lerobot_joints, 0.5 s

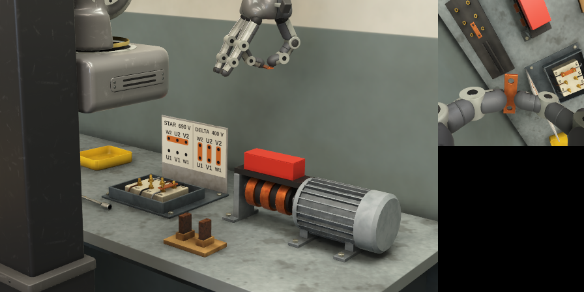R joints 17 33 29 102 -36 58 -143, 605 48 328, 1 -1 -100, -86 51 -1, 7, tips 0 -17 158, 30 106 171, 0 14 160, -30 100 174. Torso joints 941. Base. Camera -714 -910 573, 74 62 -26, 64 -77 1
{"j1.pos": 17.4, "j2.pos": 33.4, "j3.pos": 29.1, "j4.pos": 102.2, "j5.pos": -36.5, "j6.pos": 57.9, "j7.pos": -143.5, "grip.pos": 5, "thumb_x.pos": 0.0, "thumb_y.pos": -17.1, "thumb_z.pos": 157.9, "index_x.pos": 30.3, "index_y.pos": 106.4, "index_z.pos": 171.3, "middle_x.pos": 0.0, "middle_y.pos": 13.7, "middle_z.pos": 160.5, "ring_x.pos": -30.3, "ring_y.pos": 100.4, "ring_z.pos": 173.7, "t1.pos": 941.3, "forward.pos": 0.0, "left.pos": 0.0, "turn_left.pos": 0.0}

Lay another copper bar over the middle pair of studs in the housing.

{"j1.pos": 9.0, "j2.pos": 22.0, "j3.pos": 28.7, "j4.pos": 112.5, "j5.pos": -29.1, "j6.pos": 57.4, "j7.pos": -112.7, "grip.pos": 0, "thumb_x.pos": 0.0, "thumb_y.pos": -14.7, "thumb_z.pos": 156.5, "index_x.pos": 30.3, "index_y.pos": 111.0, "index_z.pos": 167.9, "middle_x.pos": 0.0, "middle_y.pos": 9.1, "middle_z.pos": 157.9, "ring_x.pos": -30.3, "ring_y.pos": 100.1, "ring_z.pos": 173.9, "t1.pos": 941.2, "forward.pos": 0.0, "left.pos": 0.0, "turn_left.pos": 0.0}
